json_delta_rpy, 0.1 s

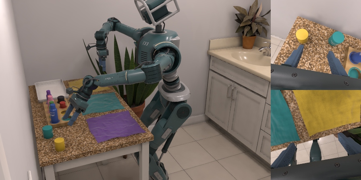R 365 -176 160, 0 0 -100, 11 -99 0, 110. L 579 423 110, 58 21 -79, 33 -94 -1, 62. Base. Camera 478 1645 785, -17 -90 -40, -98 19 -1

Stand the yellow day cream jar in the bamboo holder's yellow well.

{"left": {"position": {"x": 1.8, "y": 13.1, "z": -3.2}, "rotation": {"roll": 0.0, "pitch": 0.0, "yaw": 0.6}}}
